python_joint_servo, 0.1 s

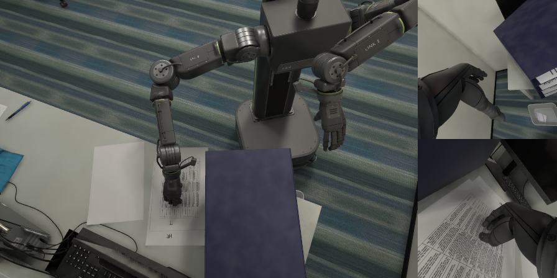R joints -5 82 -7 89 70 -42 19, 478 -554 14, 0 0 -100, 98 -22 0, 13, tips 13 28 104, 18 54 105, 3 54 105, -11 52 102, -24 54 92. L joints 144 4 -113 92 107 -68 82, 474 -78 329, 0 0 -100, -100 0 0, 81, tips 13 10 103, 18 -89 104, 3 -90 105, -11 -90 102, -24 -88 86. Torso joints 596. Camera 853 -400 1181, -45 0 -89, 17 98 -9
right.servo_j([-0.081, 1.428, -0.126, 1.554, 1.220, -0.736, 0.332])
right.gripper.move(0.013)
right.move_thumb(0.013, 0.028, 0.104)
right.move_index(0.018, 0.054, 0.105)
right.move_middle(0.003, 0.054, 0.105)
right.move_ring(-0.011, 0.052, 0.102)
right.move_little(-0.024, 0.054, 0.092)
left.servo_j([2.506, 0.065, -1.976, 1.609, 1.867, -1.191, 1.428])
left.gripper.move(0.081)
left.move_thumb(0.013, 0.010, 0.103)
left.move_index(0.018, -0.089, 0.104)
left.move_middle(0.003, -0.090, 0.105)
left.move_ring(-0.011, -0.090, 0.102)
left.move_little(-0.024, -0.088, 0.086)
torso.move(0.596)

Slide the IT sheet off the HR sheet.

right.servo_j([0.037, 1.394, -0.141, 1.533, 1.227, -0.835, 0.280])
right.gripper.move(0.021)
right.move_thumb(0.013, 0.023, 0.104)
right.move_index(0.018, 0.058, 0.106)
right.move_middle(0.003, 0.056, 0.106)
right.move_ring(-0.010, 0.056, 0.102)
right.move_little(-0.023, 0.057, 0.092)
